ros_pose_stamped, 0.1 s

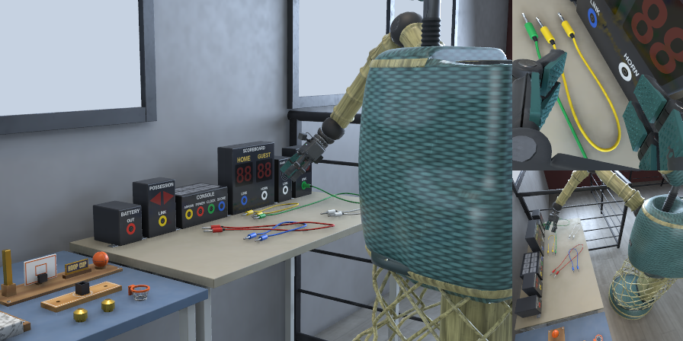R 880 -354 136, 36 63 -69, 87 -49 0, 70. Base. Camera -850 1317 515, 74 -65 -15, -66 -75 0
pose: {position: {x: 0.8800, y: -0.3538, z: 0.1361}, orientation: {x: -0.794, y: -0.463, z: -0.342, w: 0.197}}
gripper: {position: 0.0696}
base: {forward: 0.0000, left: 0.0000, turn_left: 0.000}

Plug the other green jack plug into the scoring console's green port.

pose: {position: {x: 0.8668, y: -0.3121, z: 0.1306}, orientation: {x: -0.753, y: -0.527, z: -0.324, w: 0.225}}
